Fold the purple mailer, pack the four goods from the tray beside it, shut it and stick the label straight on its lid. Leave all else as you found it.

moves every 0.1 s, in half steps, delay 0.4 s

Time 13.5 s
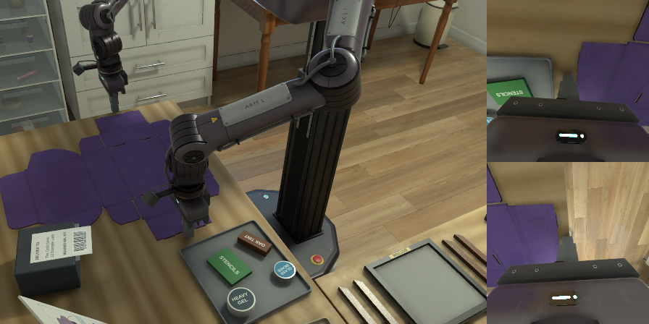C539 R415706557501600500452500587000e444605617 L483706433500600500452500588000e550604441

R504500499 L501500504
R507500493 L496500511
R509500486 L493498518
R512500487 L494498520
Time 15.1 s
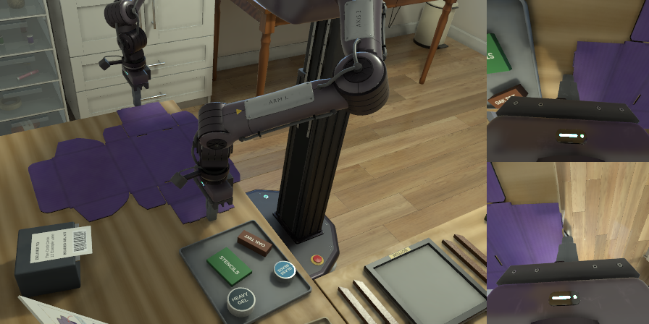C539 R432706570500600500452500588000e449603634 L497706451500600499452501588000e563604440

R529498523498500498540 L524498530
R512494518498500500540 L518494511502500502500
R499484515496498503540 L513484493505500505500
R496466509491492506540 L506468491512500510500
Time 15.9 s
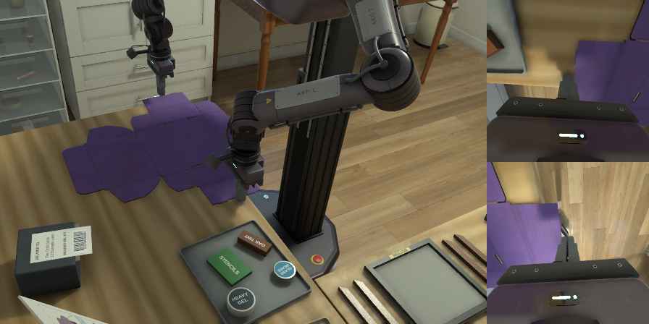C539 R446705586499600499451501587009e456597651 L513705465499600501452499588000e575600439

R537490442479478516540 L440474496527500525500
R544502432477478519529 L427482492527500525500
R548504431477480519500 L425486492527500523500
R550502433477480517500e500524490 L425484492525500524500
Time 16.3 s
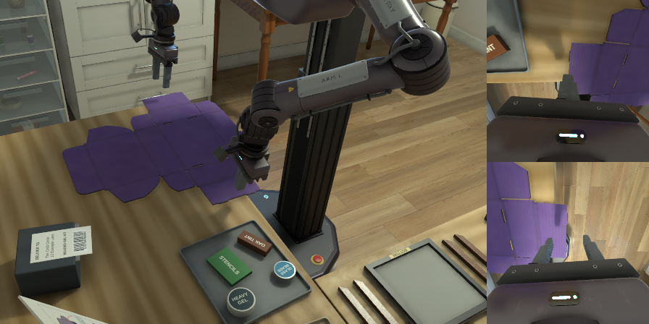C539 R447693584490598486440506580066e461588660 L510693465484597517454478586000e585590437

R550502433477478517500e498528488 L427484492525500526500
R550502433477478519500e500540482 L429484492527500525500
R550504433477478519500e504550479 L429484492527500523500
R548502433477478519500e503554473 L427482492525500524500
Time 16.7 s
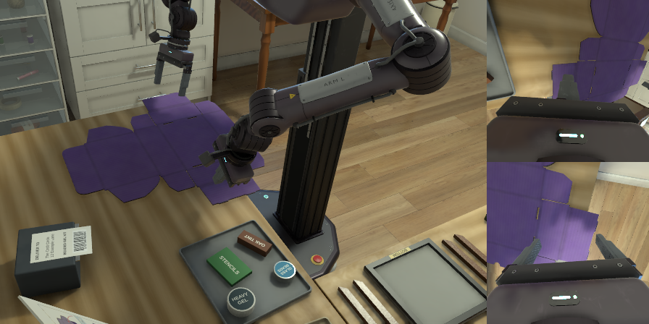C539 R456693570481593467427509568110e463591661 L495689464467587536461453579000e583591437

R548500433477480519500e504556467 L427482492525500524500
R550500433477480519500e507558462 L429482492525500524500
R550502435477478519500e508556460 L437484492523498522500
R548504435477478519500 L463490497513498514500
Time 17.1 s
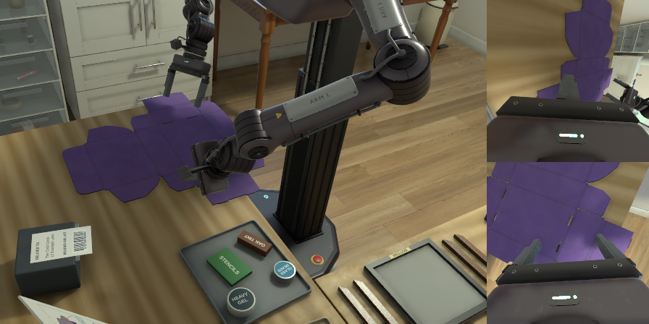C539 R469694553477581447414509550110e464602655 L477685461451568554473429565000e574599438

R546510436481482516500 L488494500
R535520440487490509500 L502496502500500502500
R524530446
R514530458 L502500502
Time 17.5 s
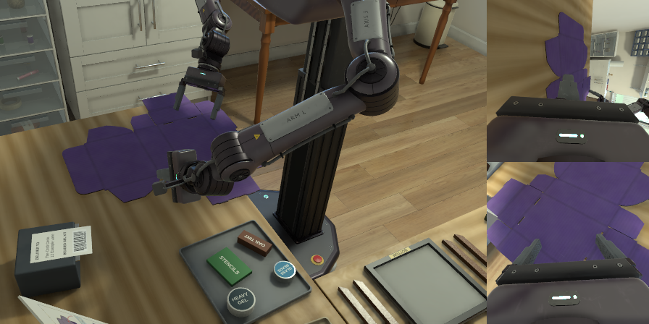C539 R478694539476569432407504537110e465612649 L463682459441550564485416552000e565605440

R508524470
R503512485
hold
R501500506
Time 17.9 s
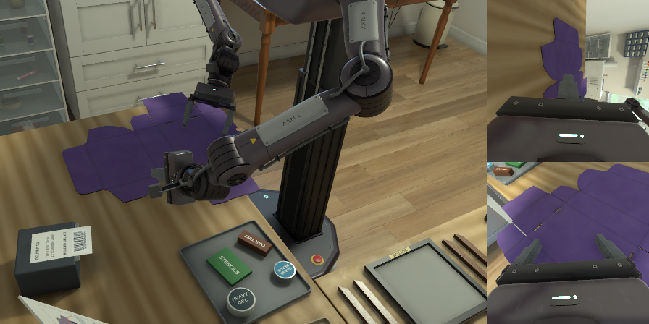C539 R486699525478560423404500528110e468623639 L461681459440547565488414550000e564606441

hold
hold
hold
L501498504
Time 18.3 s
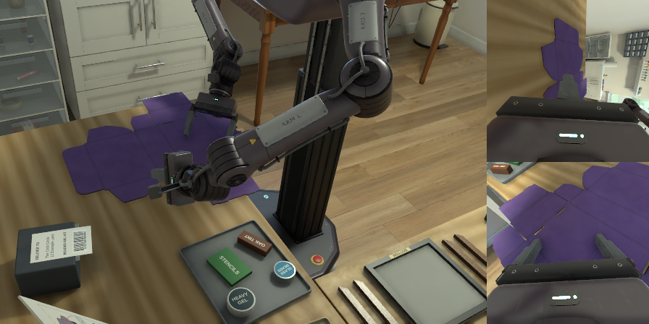C539 R487702521478560424404500528110e470627635 L461681459440547565487414550000e564606441

hold
hold
hold
R498512502e494500491 L496500503507502503500
R496522503498500502500 L492504502515504505500
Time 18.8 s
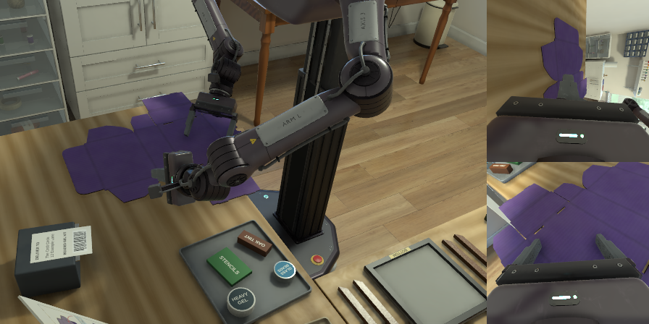C539 R487702521478561424404500528110e470627635 L461681459440547565487414550000e564606441

R498514500494500511500 L492506500518504507500
R503510505490500522500 L496506499518504507500
R504508507488500531500 L498506500518504507500
R504508507486500533500 L496506501518504507500
R501506506486500533500 L494506501517504505500
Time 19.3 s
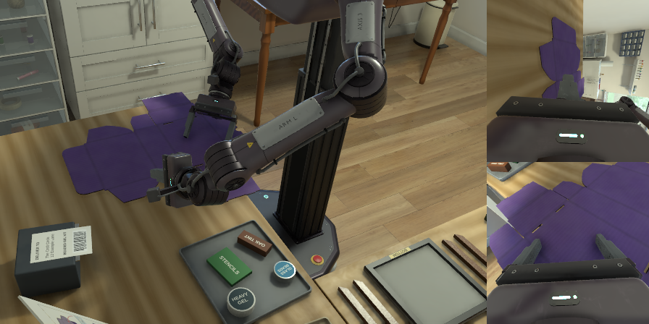C539 R486704521477559423404500528110e469627633 L460682459440542568490411545000e561607442

R501506504488500533500 L492506502517506505500
R501504504488502531500 L488508513520506506500
R499504506489502527500 L481506530522506506500
R499504504495502517500 L471504559517506503500
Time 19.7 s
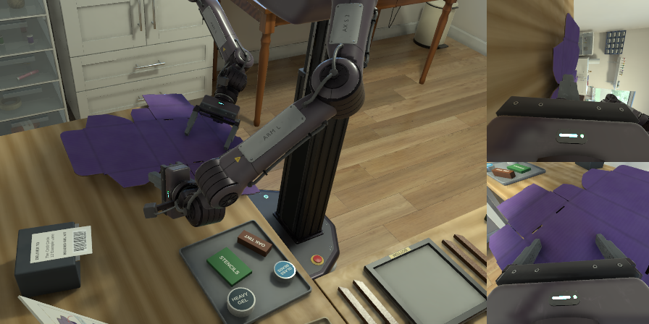C539 R487703521467544416406484529110e475632631 L460684458440528575496406533000e551610445

Re502506487 L459502583511504502500
L454502597506502501500
R494504501502502500500 L459500594
R494506501510502488500 L484498562502502500500
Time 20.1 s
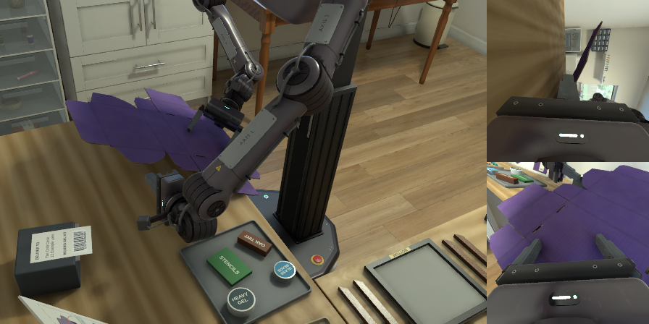C539 R488703522459526412411467532110e483637627 L457686461443514581501402518000e536614453

R494508499517500474500 L509496527504502499500
R492510500519500470500 L520496510
R492510502518500468500 L522492510
R495512503520500466500 L521486512
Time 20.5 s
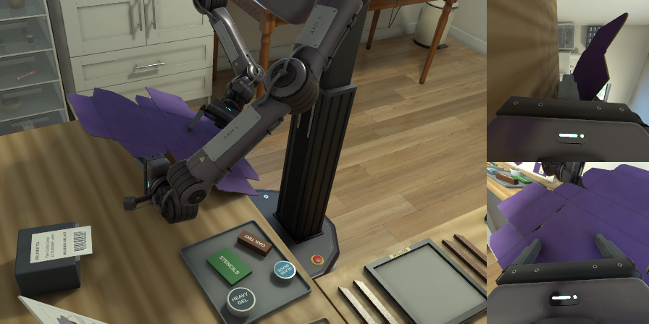C539 R488703522458524412412466532110e483638626 L447686480445509583503401512000e533619458

R496514503522500465500 L523484512
R498518502521500463500e463472507 L523478512500502500500
R499520504519500464500 L525470513
R500518508514500477500 L535462522499502496500
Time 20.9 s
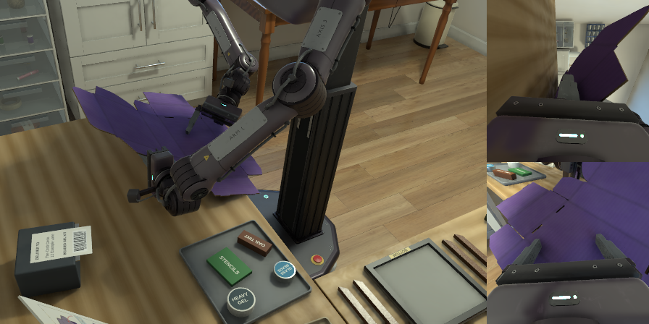C539 R487703521465542416406481529110e476633631 L450685485446507584502401510000e538620456

L548454527495502493500e586490473
R508518509505498493500 L562454533490502492500
L569464537486502491500
L571482541484500491500
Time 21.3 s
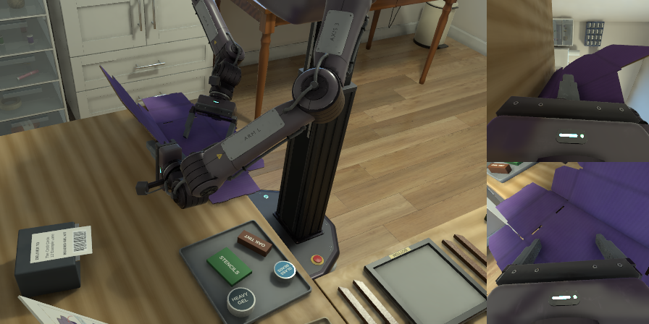C539 R486704520477560423404500529110e469627633 L455681487446507584502401510000e548620453

L569498541480498494500
L563510543478496494500
L557518542478496494500
L550528537478494494500
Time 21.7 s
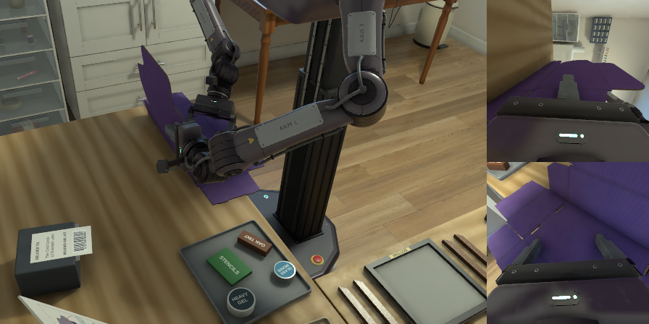C539 R486704521478562424404500528110e468626633 L469672495448519583495402519000e574615448

L541532533478494494500
L534536530480494494500
L525534524484494493500
L511524516491496494500
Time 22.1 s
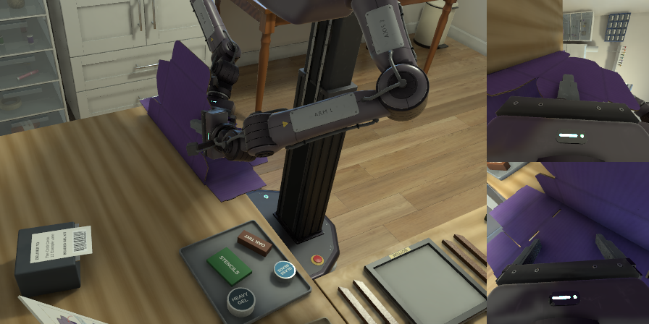C539 R486704520478562424404500528110e468626633 L482674501446532578491406532000e585611447

L498504502495500497500
L473476487499502496500
L446452472500504492500
L425452462500506490500e440512485
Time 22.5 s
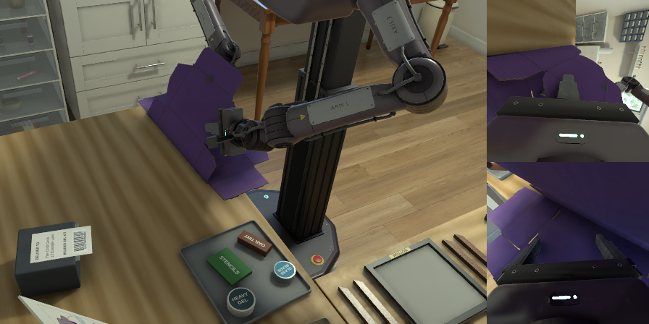C539 R486704521478562424404500528110e468626633 L490680506444544571487411544000e591607447

L421466461498506490500e428516488
L448480476
L482492493500500498500
hold
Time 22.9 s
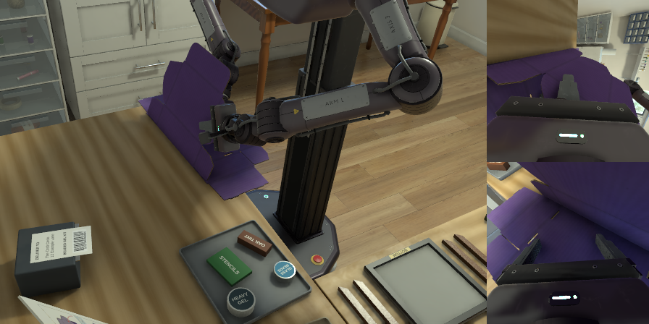C539 R486704521478562424404500528110e468626633 L484676503447547570484413546000e588608446

hold
hold
hold
L498502500
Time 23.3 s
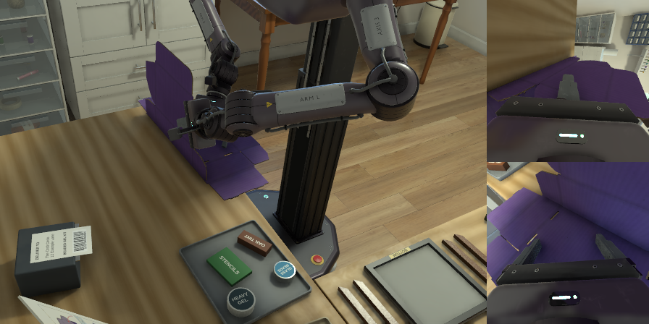C539 R486704520478562424404500528110e468626633 L472671497451550571481414547000e578610444

hold
hold
hold
L484506481495490497500
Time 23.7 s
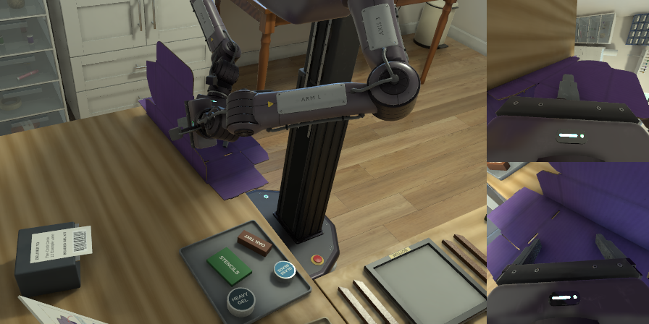C539 R486704521478562424404500528110e468626633 L473671497451550571481414547000e578610444

L473514456491482496500
L493514434481490498500
L523514420473502497500
L539512419467508498500
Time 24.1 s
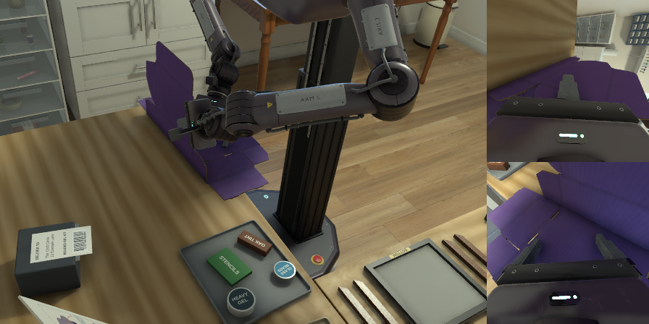C539 R486704521478562424404500528110e468626633 L472672496450550571480414547000e578610445

L547512430465510499540
L560506464465510499540
R504516511502500491460 L570500503465508499540
R509508523502500491460 L573498530465508499540
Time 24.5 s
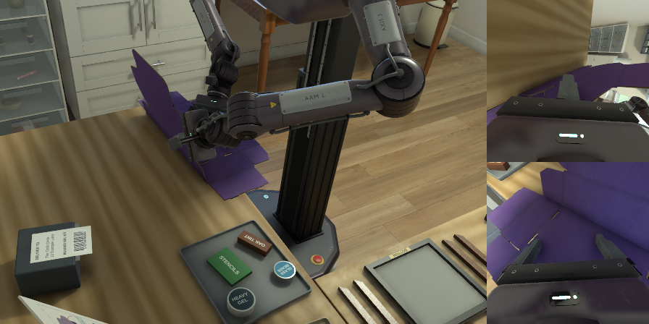C539 R486704521478562424404500528110e468626633 L473675481448562559476423559000e579607443

R513496536504498491460 L571498549467510498540
R516482548503496493460 L547504560467510496540
R519468557502496498460 L515510566465508497540
R537476572504494499460 L486520574465508499539
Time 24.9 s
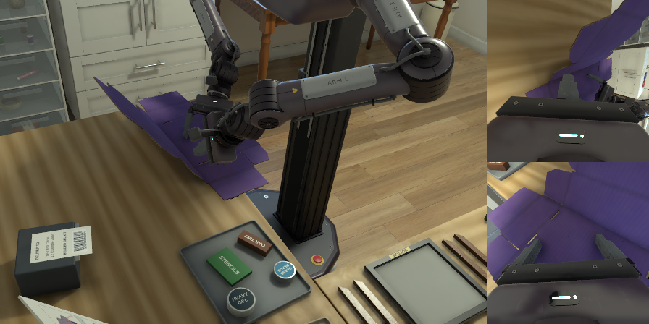C539 R486704521478562425404501528110e468626633 L487676475452576544480442579005e587596440

R553488581504494499460 L464526576465508499500e437604523
R562496586502494500460 L456528578465508499500
R564502585502494502465e517480535 L456526576465508499500
R564506585502494502500e518484529 L461534571469506496500
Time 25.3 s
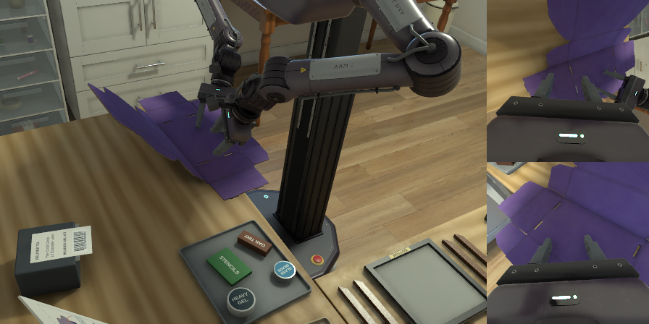C539 R491699535483565426403502524050e468619644 L493679490457587523486469594069e588598441

R562514577502494502500e519492525 L465542560474500493500
R544544548502496502500 L474554546487488486500
R520572517 L484562534498478480500
R497564486 L491562526504476479500
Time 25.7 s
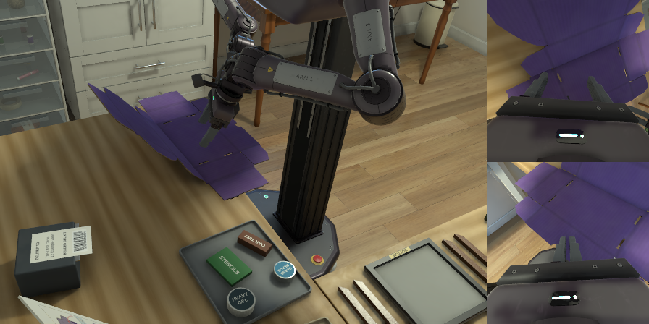C539 R505699554486567427402501520000e472615653 L483686507459591503491493599080e570621451

R484538469 L494554522503480483500
R485516476 L498532511502488491500
R496504493 L500508502
hold
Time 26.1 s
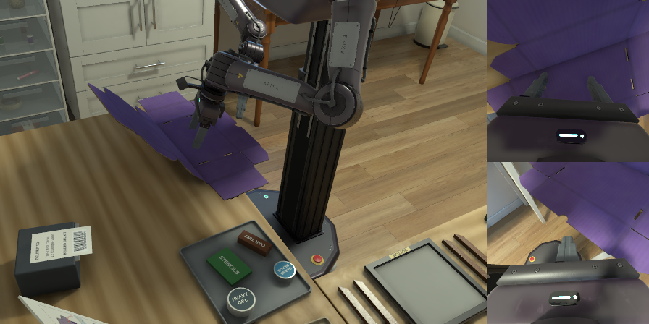C539 R511710560487567427402500518000e476618652 L479697515470595494480500598080e560632464

hold
hold
hold
R500500500 L502498498
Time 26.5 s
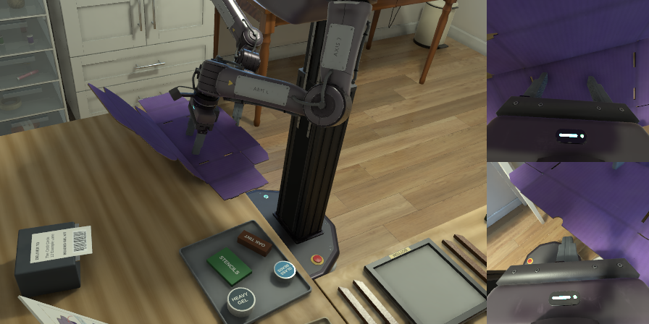C539 R508713556487567427402500518000e476621649 L478703517477597493473500596080e557637472

hold
hold
hold
L502510500
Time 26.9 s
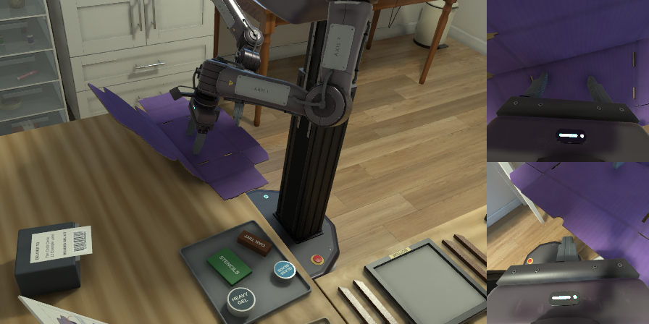C539 R508713556487567427402500518000e476621649 L478703517477597493473500596080e557637472

R500500498 L502520500
R490498492 L502520498
R480494483 L504518497
R481482485500498500500
R481466485
